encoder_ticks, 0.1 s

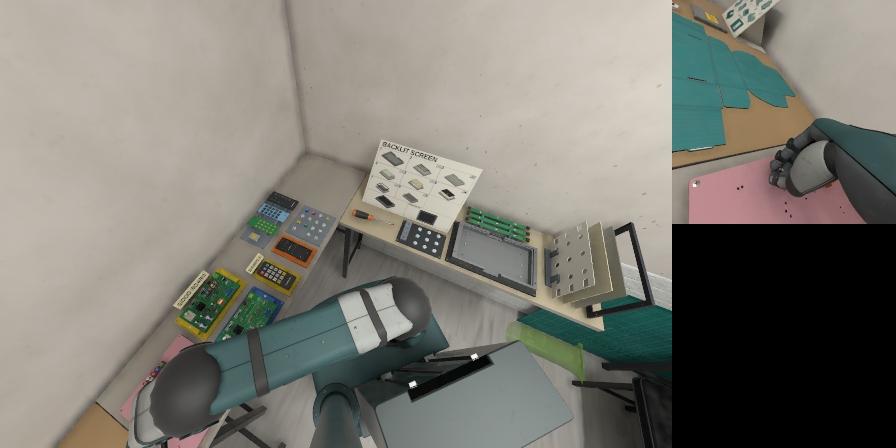R joints -92 68 82 -9 13, 10 662 833, -13 4 -99, 13 99 2, 1, tips 15 37 124, 24 52 126, 7 55 125. Torso joints 745. Base. Camera 6 151 1684, 51 -18 -84, -32 -95 0
997,2820,2981,1947,2191,1,15,37,124,24,52,126,7,55,125,745,0,0,2048

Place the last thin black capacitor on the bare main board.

997,2801,2993,1954,2191,1,16,42,123,23,49,124,7,52,124,745,0,0,2048
